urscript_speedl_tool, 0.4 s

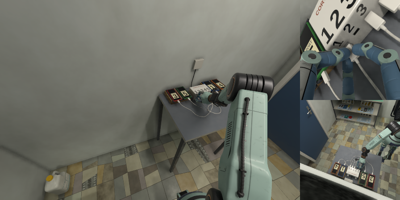R 399 659 704, -18 64 75, 31 76 -57, 8, tips 0 -8 142, 13 5 146, -13 3 145. Base. Camera 713, 0 70 71, 100 0 0

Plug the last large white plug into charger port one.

speedl(in_tool([-0.001, 0.004, 0.003, 0.11, 0.02, 0.01]), a=5)
rq_move(255)
set_thumb([0.000, 0.000, 0.000])
set_index([0.000, 0.000, 0.000])
set_middle([0.000, 0.000, 0.000])
set_base([0.000, 0.000, 0.000])
